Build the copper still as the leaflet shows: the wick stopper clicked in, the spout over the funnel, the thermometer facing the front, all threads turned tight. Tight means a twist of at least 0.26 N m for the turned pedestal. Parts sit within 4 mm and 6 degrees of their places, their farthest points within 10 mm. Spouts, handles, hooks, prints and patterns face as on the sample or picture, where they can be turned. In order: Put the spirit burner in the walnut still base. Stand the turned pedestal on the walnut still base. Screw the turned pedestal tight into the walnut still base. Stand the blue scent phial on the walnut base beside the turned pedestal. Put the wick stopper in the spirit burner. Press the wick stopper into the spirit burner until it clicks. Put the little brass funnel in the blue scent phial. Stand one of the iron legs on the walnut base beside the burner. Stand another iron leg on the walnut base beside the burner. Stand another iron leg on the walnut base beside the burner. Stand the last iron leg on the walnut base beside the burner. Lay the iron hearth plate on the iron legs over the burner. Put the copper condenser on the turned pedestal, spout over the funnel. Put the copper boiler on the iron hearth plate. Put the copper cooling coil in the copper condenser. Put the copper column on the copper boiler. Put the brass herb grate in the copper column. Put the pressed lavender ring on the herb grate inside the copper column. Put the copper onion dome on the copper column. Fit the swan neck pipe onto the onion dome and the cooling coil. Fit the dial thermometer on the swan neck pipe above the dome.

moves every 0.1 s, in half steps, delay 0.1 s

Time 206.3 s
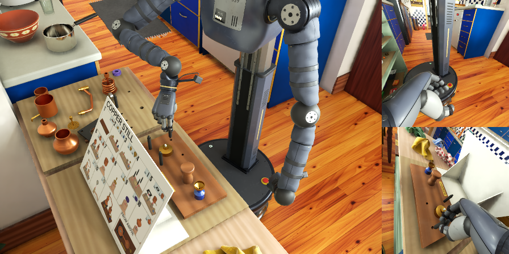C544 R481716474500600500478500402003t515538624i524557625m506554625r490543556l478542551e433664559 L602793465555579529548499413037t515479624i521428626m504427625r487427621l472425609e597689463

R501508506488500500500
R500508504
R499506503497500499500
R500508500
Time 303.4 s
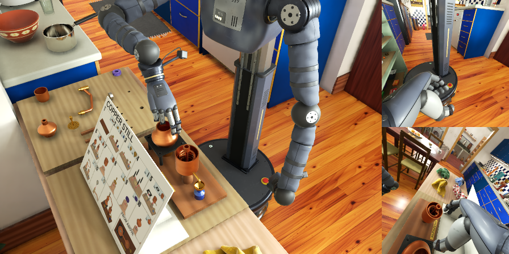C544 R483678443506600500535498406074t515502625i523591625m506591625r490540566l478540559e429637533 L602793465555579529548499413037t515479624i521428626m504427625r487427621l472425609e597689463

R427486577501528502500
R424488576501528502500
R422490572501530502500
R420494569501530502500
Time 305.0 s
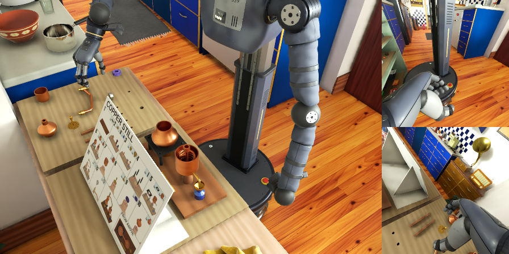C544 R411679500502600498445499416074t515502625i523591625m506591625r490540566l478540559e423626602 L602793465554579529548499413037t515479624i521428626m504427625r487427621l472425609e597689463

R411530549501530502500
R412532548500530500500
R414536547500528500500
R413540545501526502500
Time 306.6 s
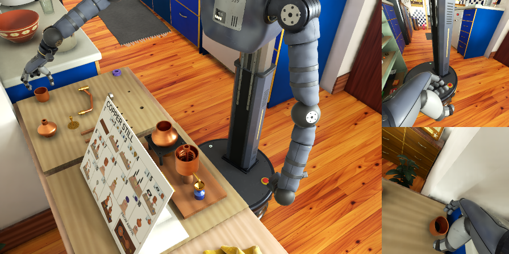C544 R340715537500600499404500473074t515502625i523591625m506591625r490540566l478540559e422638592 L602793465554579529548499413037t515479624i521428626m504427625r487427621l472425609e597689463

hold
hold
R500500500
hold
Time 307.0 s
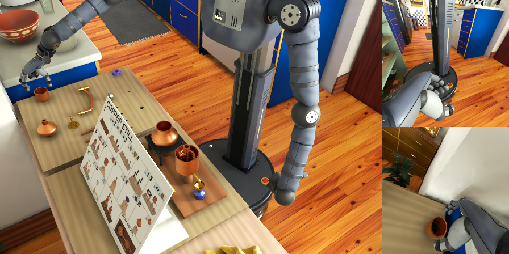C544 R338717538500600500403500475074t515502625i523591625m506591625r490540566l478540559e421639589 L602793465555579529548499413037t515479624i521428626m504427625r487427621l472425609e597689463

R500500500
R500502500t500502500i500498500m500498500
R501518502t500505500i500496500m500497500r500500499l501500500
R503536501t500502500i500499500m500498500r500499500
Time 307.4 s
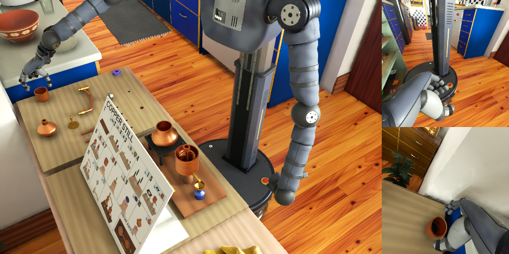C544 R338718538499600500403499475073t515503625i523591625m506591625r490540566l478540559e421639589 L602793465555579529548499413037t515479624i521428626m504427625r487427621l472425609e597689463

R502540499501500497500
R500530500
R502516499500500500500
Rr500501500
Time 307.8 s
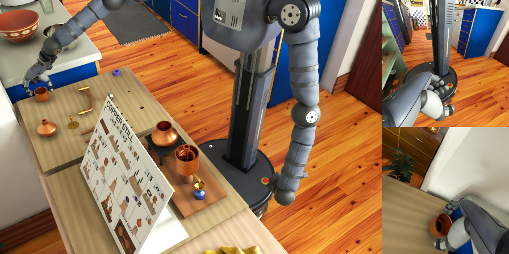C544 R338725538501600500403501475069t515505625i523589625m506589625r490540566l479540559e422643585 L602793465554579529548499413037t515479624i521428626m504427625r487427621l472425609e597689463

R500500500
R500500500
Rt500503500i500495500m500496500
Rt500504500i500494500m500495500
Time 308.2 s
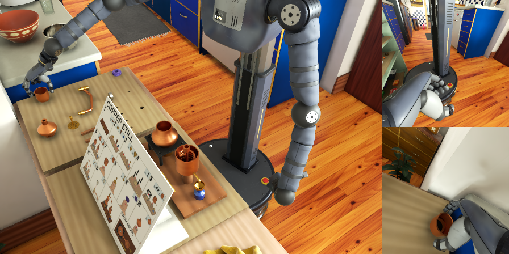C544 R338726538500600500403500475069t515505625i523589625m506589625r490540566l479540559e422644585 L602793465554579529548499413037t515479624i521428626m504427625r487427621l472425609e597689463

Rt500504500i500494500m500495500
Rt500504500i500494500m500495500
Rt500504500i500495500m500495500
Rt500504500i500495500m500495500
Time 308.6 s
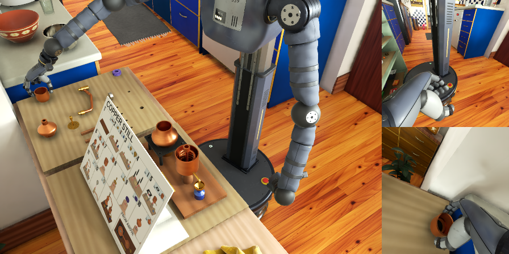C544 R338726538500600500403500475059t515509625i523582625m506583625r490540566l479540559e422644585 L602793465554579529548499413037t515479624i521428626m504427625r487427621l472425609e597689463

Rt500504500i500495500m500495500
Rt500504500i501500500m500495500
Rt500501500i500500501m500499500
Rt500508499i500497500m500498499r500500499l500500499
Rt501514498i499493499m500494498r500500497l500500497
Rt501518498i499491499m500492498
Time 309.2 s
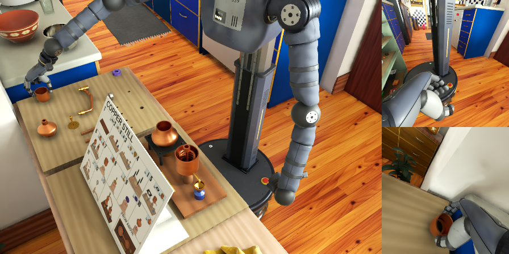C544 R338726538500600500403500475050t515513624i524578626m506578625r490540566l479540559e422644585 L602793465554579529548499413037t515479624i521428626m504427625r487427621l472425609e597689463

R500496500i499492499r500500497l501500497
R503482498500498500500t501518498i499490499m500490498r500500497
R511464496500496500500r500500497l500500498
R536454486500494500500r500500497l500500498e500462547
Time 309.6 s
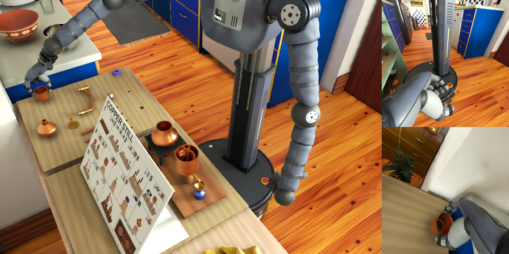C544 R338723538500600500403500474049t515514625i524578625m506577625r490540561l479540555e422643586 L602793465555579529548499413037t515479624i521428626m504427625r487427621l472425609e597689463

R562454475500490500500e503462556
R582456465500486500500r500501497l500501498e503466552
R591460457500482500500
R594464455500480500500
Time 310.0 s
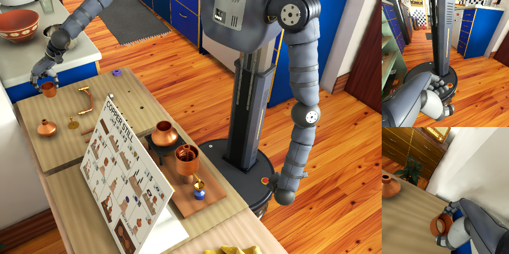C544 R352714531500600500406500466049t515513625i524577626m506577625r490541558l479540553e422636597 L602793465554579529548499413037t515479624i521428626m504427625r487427621l472425609e597689463

R593466453499480498500r499501498l500501498
R593466453501480497500
R592468452501480497500
R592468452499478498500r500502499
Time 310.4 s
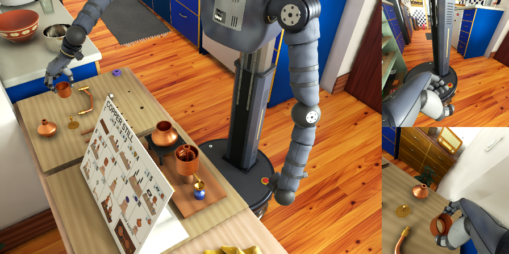C544 R373706521500600500412500452049t515513625i524577626m506577625r490542556l478542551e424632603 L602793465555579529548499413037t515479624i521428626m504427625r487427621l472425609e597689463

R594468451500478500500
R591468450500478500500
R591470450499478498500e495498487
R590472448501476497500e491498477
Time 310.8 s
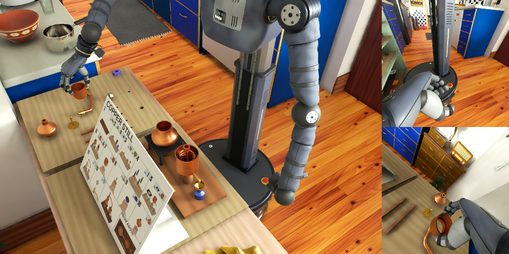C544 R393699511500600500421500439049t515513625i524577626m506577625r490543555l478542551e424631604 L602793465555579529548499413037t515479624i521428626m504427625r487427621l472425609e597689463

R592472447502476499500e489500474
R592472447500476500500e490508468
R592472447499476498500
R592472447499476498500
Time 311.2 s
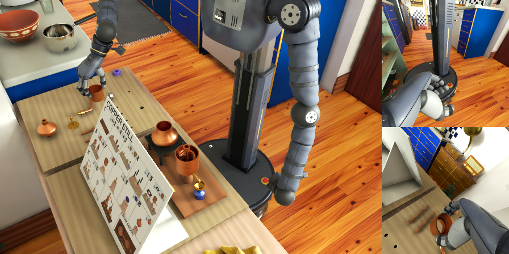C544 R413693499500600500433500426049t515513625i524577626m506577625r490543555l478542551e422631598 L602793465555579529549499413037t515479624i521428626m504427625r487427621l472425609e597689463

R591474445500478500500
R591476445500478500500
R591478445500478500500e491514431
R590480444500478500500e492512425
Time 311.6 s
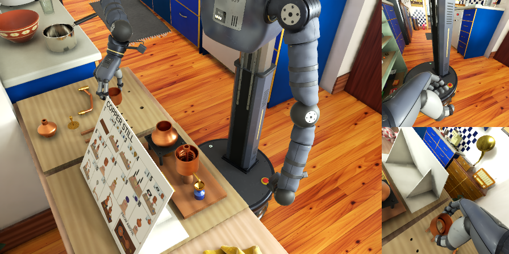C544 R433688487500600500447500415049t515513625i524577626m506577625r490543555l478542551e420635587 L602793465554579529548499413037t515479624i521428626m504427625r487427621l472425609e596689463

R590482444499478498500e499514417
R592486443499478498500e502516415
R592488443500480500500e508516409
R589492442500482500500e514516407
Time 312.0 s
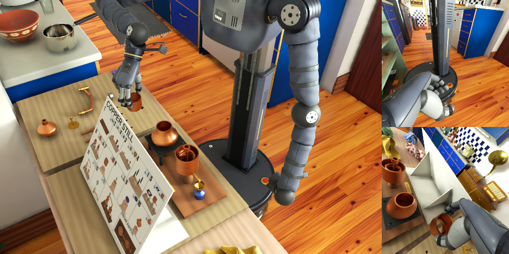C544 R453685475500600500462500408049t515513625i524577626m506577625r490543555l478542551e419639570 L602793465554579529548499413037t515479624i521428626m504427625r487427621l472425609e597689463

R585498444500482500500e521516410
R577504449499484498500e523514421
R565506456499488498500t500519497
R549510466500490500500
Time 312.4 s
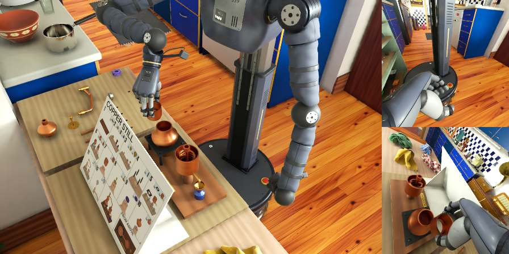C544 R471685463500600500473500404049t515513625i524577626m506577625r490543555l478542551e423642550 L602793465554579529548499413037t515479624i521428626m504427625r487427621l472425609e597689463

R537512473500492500500
R521508485
hold
hold
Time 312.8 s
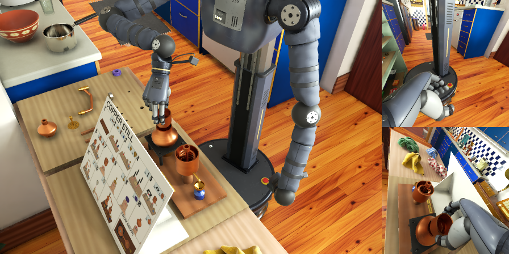C544 R477687458500600501478501403049t515513625i524577626m506577625r490543555l478542551e427644542 L602793465554579529548499413037t515479624i521428626m504427625r487427621l472425609e598689463

hold
hold
R500504500
R502508499499500498500
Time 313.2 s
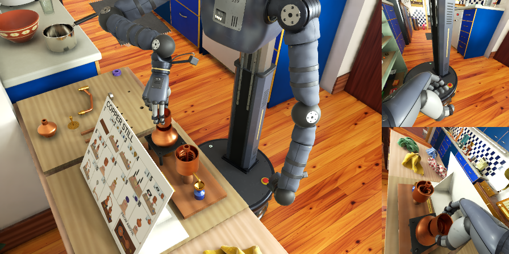C544 R477687458500600500478500403049t515513625i524577626m506577625r490543555l478542551e427644542 L602793465554579529548499413037t515479624i521428626m504427625r487427621l472425609e597689463

R502510499
R500508500
R500508500
R500510500
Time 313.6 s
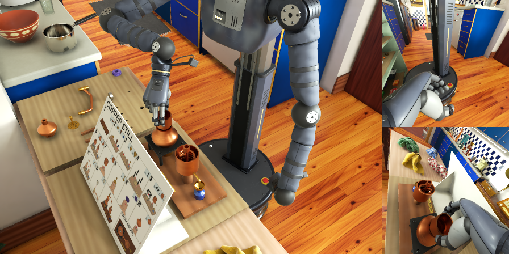C544 R477689458501600500478500403049t515513625i524577626m506577625r490543555l478542551e428646542 L602793465554579529548499413037t515479624i521428626m504427625r487427621l472425609e597689463

R500510500
R500508500
R500510500
R498512501
